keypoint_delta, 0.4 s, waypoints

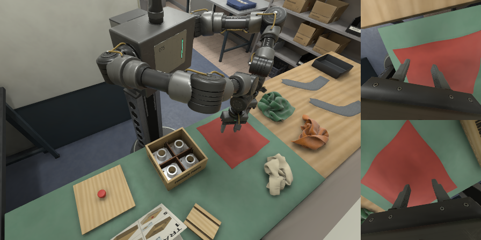R 266 696 522, 0 100 1, -100 0 -9, 55. L 374 715 671, 0 100 0, 14 0 -99, 55. Base. Camera 1639, 3 77 64, 100 -4 0

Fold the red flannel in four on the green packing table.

R477526485493499464504499536 L546543455527501510472500491 B500500500
